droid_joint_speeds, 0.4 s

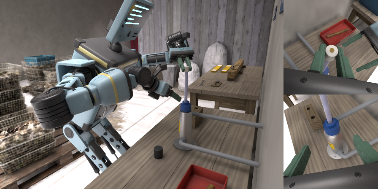R joints 117 69 -77 131 -86 45 1, 470 -154 291, 40 70 -60, 88 -48 2, 85. L joints 123 24 -66 106 -102 62 24, 524 -63 400, 39 -72 -57, -88 -48 0, 21. Torso joints 359. Base. Camera 659 -931 566, -37 88 -31, 93 37 -5

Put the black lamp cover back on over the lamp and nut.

[-0.37, 0.67, -0.04, 0.09, 0.68, -0.15, -1.19, 0.23, -0.38, 0.10, -0.21, 0.19, -0.39, -0.26, 0.04, 0.86, 0.005, 0.000, 0.000, 0.000]
